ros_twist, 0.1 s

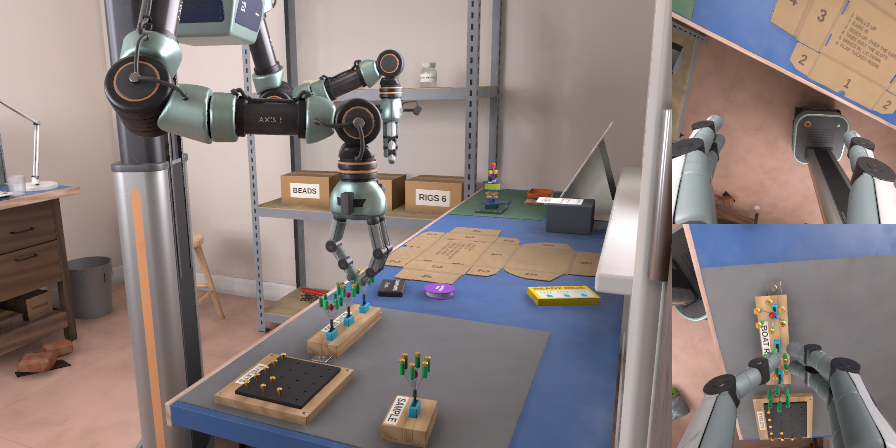R 352 -386 104, -1 0 -100, 92 -39 -1, 7, tips 0 -13 145, 12 11 146, -12 12 147. L 420 313 209, 0 0 -100, 0 -100 0, 126, tips 0 75 145, 12 -74 147, -12 -74 147. Base. Camera 383 -1301 389, -7 97 -22, 100 6 -3

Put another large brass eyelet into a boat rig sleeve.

right_twist: {linear: {x: -0.046, y: -0.079, z: 0.046}, angular: {x: 0.00, y: 0.01, z: -0.09}}
right_gripper: {position: 0.007}
right_thumb: {thumb_x: 0.000, thumb_y: 0.000, thumb_z: 0.000}
right_index: {index_x: 0.000, index_y: 0.000, index_z: 0.000}
right_middle: {middle_x: 0.000, middle_y: 0.000, middle_z: 0.000}
left_twist: {linear: {x: 0.000, y: 0.000, z: 0.000}, angular: {x: 0.00, y: 0.00, z: 0.00}}
left_gripper: {position: 0.126}
left_thumb: {thumb_x: 0.000, thumb_y: 0.000, thumb_z: 0.000}
left_index: {index_x: 0.000, index_y: 0.000, index_z: 0.000}
left_middle: {middle_x: 0.000, middle_y: 0.000, middle_z: 0.000}
cmd_vel: {linear: {x: 0.000, y: 0.000}, angular: {z: 0.00}}
